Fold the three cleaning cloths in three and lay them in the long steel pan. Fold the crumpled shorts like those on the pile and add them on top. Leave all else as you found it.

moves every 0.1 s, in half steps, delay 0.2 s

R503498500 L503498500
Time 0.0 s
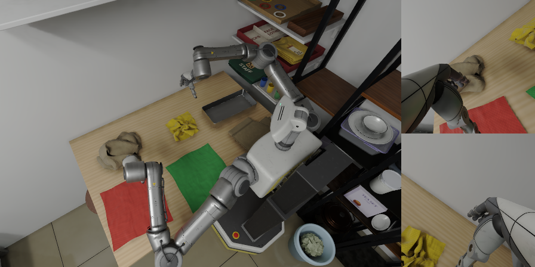C556 R485709464500600500443500582104t509490633i525612635m507613635r489613631e582660475 L428736354500600500557500418104t509510633i525388635m507387635r489387631e473729264

hold
B499500500
B498500500
L503496498 B496500500
B495500500
B494500500
B493500500
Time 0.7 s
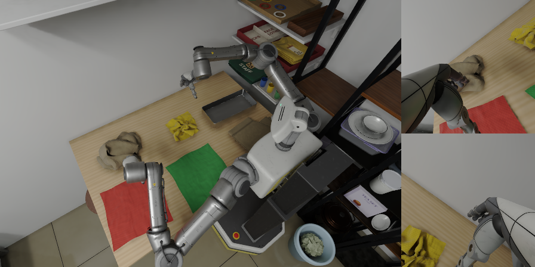C556 R486709463500600500443500582104t509490633i525612635m507613635r489613631e583660474 L429736354500600500557500418104t509510633i525388635m507387635r489387631e474729263

B492500500
B491500500
B491500500
R503498498 B490500500
B490500500
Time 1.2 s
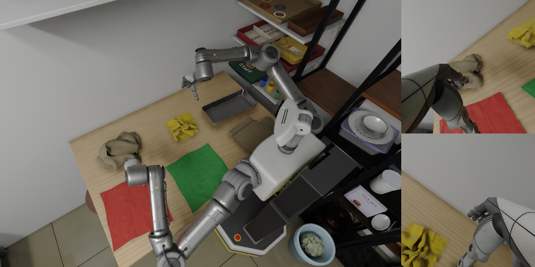C556 R488709460500600500443500582104t509490633i525612635m507613635r489613631e585660471 L431736350500600500557500418104t509510633i525388635m507387635r489387631e476729260

B489500500
B489500500
B489500500
B489500500
B489500500
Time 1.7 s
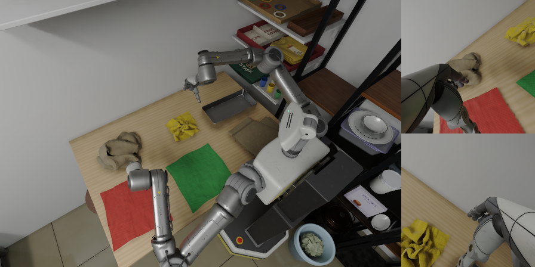C556 R491709455500600500443500582104t509490633i525612635m507613635r489613631e588660467 L434736346500600500557500418104t509510633i525388635m507387635r489387631e479729256

B489500500
B490500500
B490500499
B491500499
B492500500
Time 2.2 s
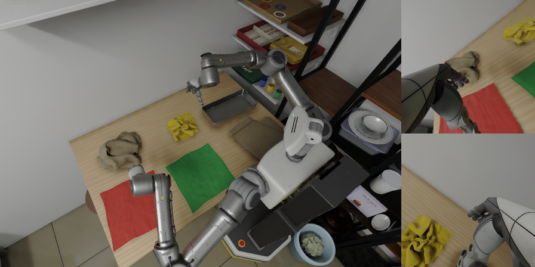C556 R495709451500600500443500582104t509490633i525612635m507613635r489613631e591660462 L437736341500600500557500418104t509510633i525388635m507387635r489387631e482729251

B493500501
B494500500
B495500500
B496500500
B497500500
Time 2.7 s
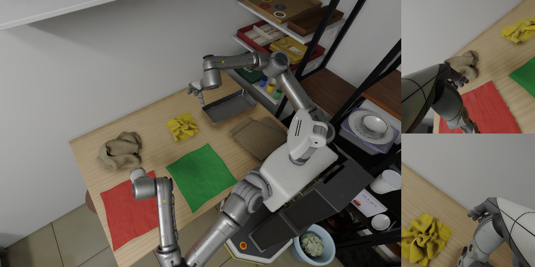C556 R497709448500600500443500582104t509490633i525612635m507613635r489613631e593660459 L439736338500600500557500418104t509510633i525388635m507387635r489387631e485729248

hold
hold
hold
hold
hold
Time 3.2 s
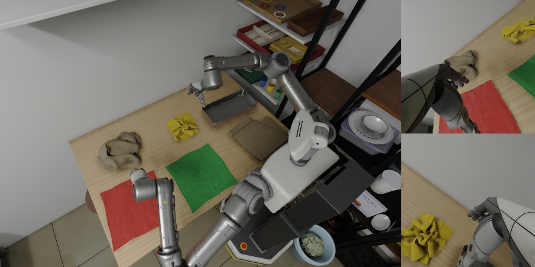C556 R497709447500600500443500582104t509490633i525612635m507613635r489613631e594660458 L440736337500600500557500418104t509510633i525388635m507387635r489387631e485729247

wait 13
R504496499 L503496500
R503488500e496492498 L503488500e498490501
R503474500e496478498 L503474498e498476501
R503460498e496466498 L503460498e498462501
R504450499e496460498 L504448499e497454502
R504446499e496456498 L503444500e495450504
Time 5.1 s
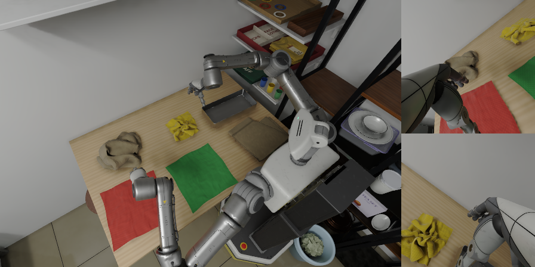C556 R497707447500600500443500582104t509490633i525612635m507613635r489613631e594658458 L440733337500600500557500418104t509510633i525388635m507387635r489387631e485727247

R503448500e496454498 L502446499e497450502
R502452499e496456498 L502452499e498454501
R502456499e496458498 L503456500e500456500
R504454499e496460498 L503454500e498456501
R504456499e496460498 L504454499e498456501
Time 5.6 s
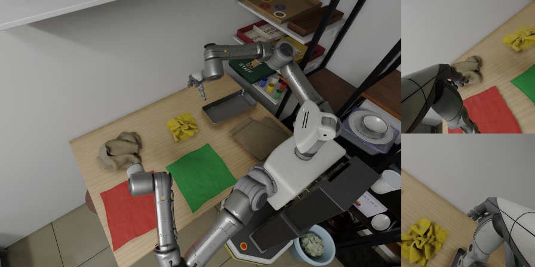C556 R497695447500600500443500582104t509490633i525612635m507613635r489613631e594646458 L440722337500600500557500418104t509510633i525388635m507387635r489387631e485715247

R504458499e496462498 L504458499e498458501
R503460500e494464499 L503460500e498460501
R503460500e494462499 L502458499e498460501
R503460500e494462499 L502458499e500458500
R503466498e496464501 L504466499e502462499
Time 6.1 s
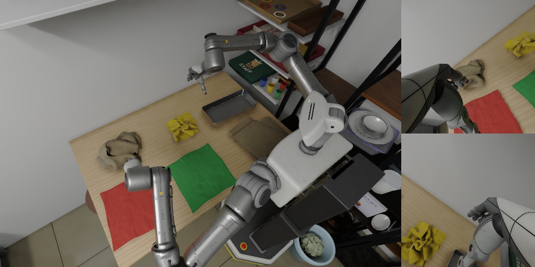C556 R497683447500600500443500582104t509490633i525612635m507613635r489613631e594635457 L440710337500600500557500418104t509510633i525388635m507387635r489387631e485704247

R504478499e496478501 L504478499e502476499
R504492499
hold
hold
hold
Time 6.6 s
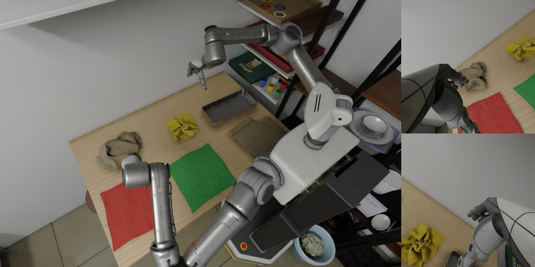C556 R497676447500600500443500582104t509490633i525612635m507613635r489613631e594628458 L440703337500600500557500418104t509510633i525388635m507387635r489387631e485697247

hold
L504498499
Re494498499 Le500496500
Re494496502 Le503494500
R503500500e494494502 Le504492499
Re494490502 Le506490498
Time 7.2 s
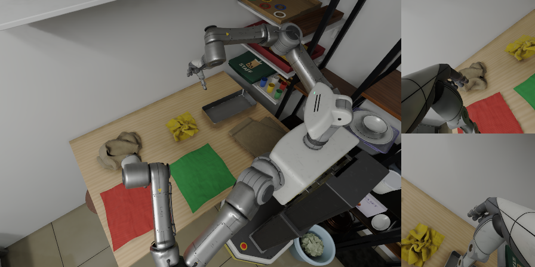C556 R497676447500600500443500582104t509490633i525612635m507613635r489613631e594628458 L440703337500600500557500418104t509510633i525388635m507387635r489387631e485697247

Re492488503 L502498499e508486497
R503498498e494484505 Le510484497
Re492484506 L504500499e512482496
Re492482506 Le512480496
Re492480506 Le512480496
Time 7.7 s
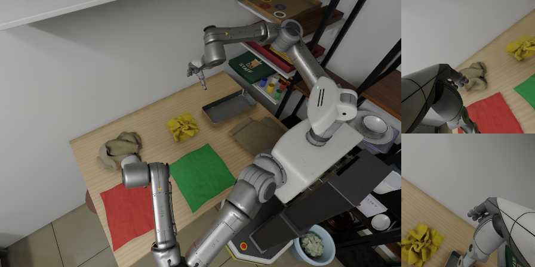C556 R497677447500600500443500582104t509490633i525612635m507613635r489613631e594624459 L440703337500600500557500418104t509510633i525388635m507387635r489387631e487694246

Re492480506 Le513480498
Re491480504 Le513478498
Re491480504 Le513478498
Re491480504 Le512478499
Re492480503 Le513478501
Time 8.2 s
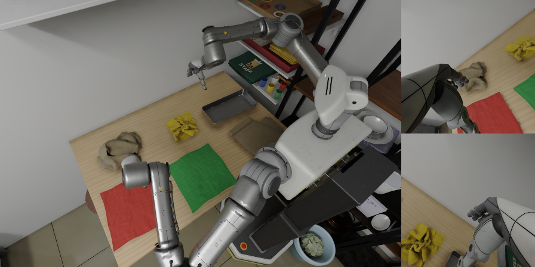C556 R497677447500600500443500582104t509490633i525612635m507613635r489613631e592618461 L440703337500600500557500418104t509510633i525388635m507387635r489387631e491688245

R504498499e492480503 Le513478501
Re492480503 Le513478501
Re491482502 Le511480502
Re491484502 Le510482503
R504496499e493488500 L503496498e507484502
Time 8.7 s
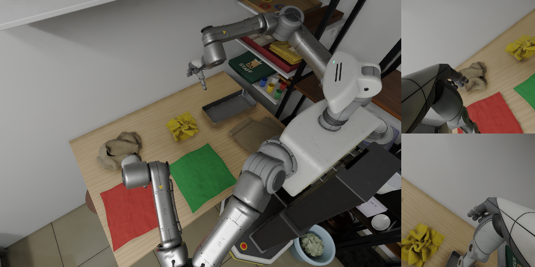C556 R497677447500600500443500582104t509490633i525612635m507613635r489613631e591613462 L440704337500600500557500418104t509510633i525388635m507387635r489387631e495682244

Re493490500 Le505488504
Re494494499 Le502490503
Re494494499 Le502492503
hold
hold
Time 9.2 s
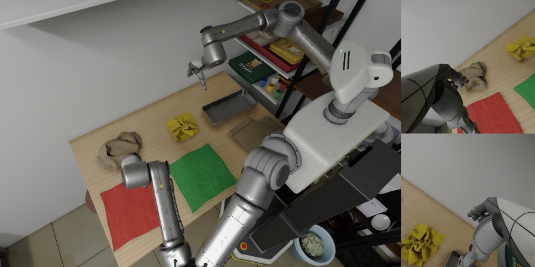C556 R497677447500600500443500582104t509490633i525612635m507613635r489613631e590609463 L440703337500600500557500418104t509510633i525388635m507387635r489387631e497679244

hold
hold
hold
R504498495497500502500
R503500488491502504500
R505504476482504506500e504506505
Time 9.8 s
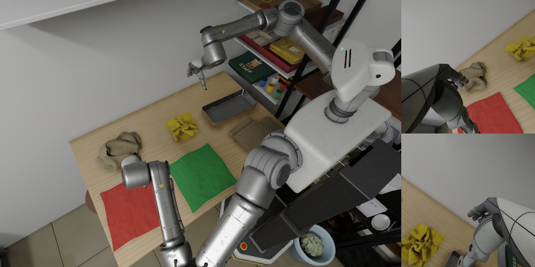C556 R497677447500600500443500582104t509490633i525612635m507613635r489613631e590608463 L440703337500600500557500418104t509510633i525388635m507387635r489387631e498678244

R507506462472508509500e508504507
R508506450461510511500e513506511
R509504438451514514500e518508514
R508496430440520517500e523512518
R509484421430528517500e527514520
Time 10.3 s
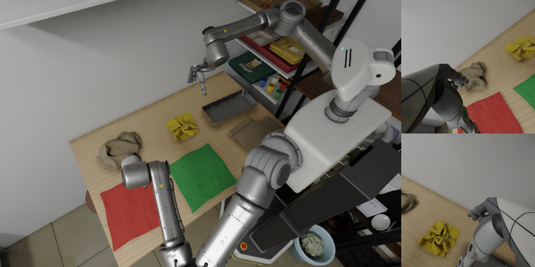C556 R498678437492597477448516584104t509490633i525612635m507613635r489613631e592609465 L440703337500600500557500418104t509510633i525388635m507387635r489387631e498678244

R508468420420534516500e535516524
R506452421412542515500e538516524
R502434429402548512500e542522526
R498416447394556508500e545526527
R493402473385564503500e550526528
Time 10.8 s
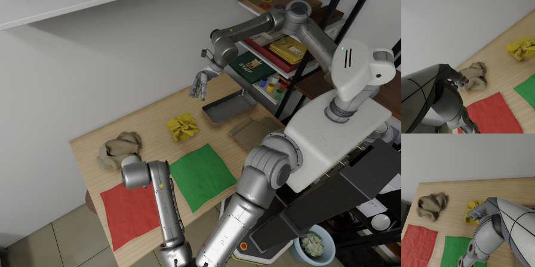C556 R498672417469566432464558573104t509490633i525612635m507613635r489613631e601611470 L440703337500600500557500418104t509510633i525388635m507387635r489387631e498678244

R488394504379572497500e551526525
R486394538374578491500e556528526
R485402573371582486500e558530525
R488422605364586481500e558530522
R496448630361588476500
